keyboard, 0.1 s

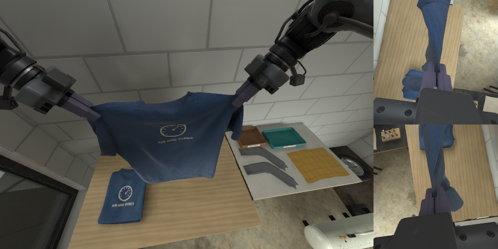R 150 240 310, -52 85 -8, -14 0 99, 6. L -251 240 253, 52 85 7, 14 0 -99, 6. Base. Head -8 48. Camera 1037, 0 74 67, 100 0 0

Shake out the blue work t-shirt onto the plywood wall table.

R> d1 f15 s11 x6 L> d2 f16 s10
